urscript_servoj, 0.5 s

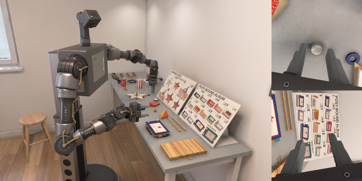R joints -2 25 -21 131 -24 -28 117, 462 -88 197, 72 68 -16, 5 18 98, 43. L joints 75 60 -123 36 -52 30 -120, 420 747 25, 0 0 -100, -31 -95 0, 35. Torso joints 794. Base. Camera 586 -1193 731, -16 93 -34, 98 18 1
servoj([-0.0339, 0.4373, -0.3680, 2.2803, -0.4240, -0.4921, 2.0421]) # right
rq_move(155) # right
servoj([1.3050, 1.0549, -2.1480, 0.6301, -0.9149, 0.5298, -2.0858]) # left
rq_move(175) # left
set_torso([0.794])
set_base([0.000, 0.000, 0.0000])

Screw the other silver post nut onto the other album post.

servoj([1.2678, 1.0362, -2.1473, 0.5984, -0.8855, 0.5505, -2.0735]) # left
set_base([0.000, 0.000, -0.0003])
